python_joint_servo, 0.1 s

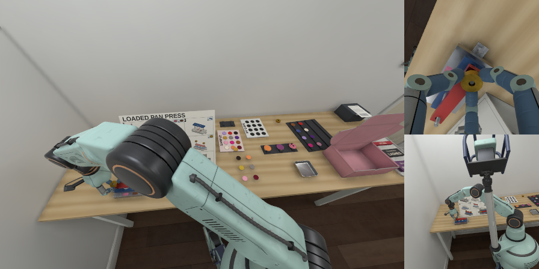R joints -51 44 69 -9 60 64, 376 480 74, 0 0 -100, 99 -17 0, 23, tips 0 -19 146, 17 10 146, -17 10 146. Torso joints 194. Base. Camera 50 185 659, 61 -21 -77, -33 -95 0
arm.servo_j([-0.882, 0.772, 1.204, -0.163, 1.053, 1.124])
arm.gripper.move(0.023)
arm.move_thumb(0.000, -0.019, 0.146)
arm.move_index(0.017, 0.010, 0.146)
arm.move_middle(-0.017, 0.010, 0.146)
torso.move(0.194)
base.move(0.000, 0.000, 0.000)

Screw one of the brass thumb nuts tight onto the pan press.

arm.servo_j([-0.882, 0.766, 1.216, -0.163, 1.039, 1.578])
arm.gripper.move(0.008)
arm.move_thumb(0.000, -0.010, 0.142)
arm.move_index(0.004, 0.003, 0.139)
arm.move_middle(-0.005, 0.005, 0.140)
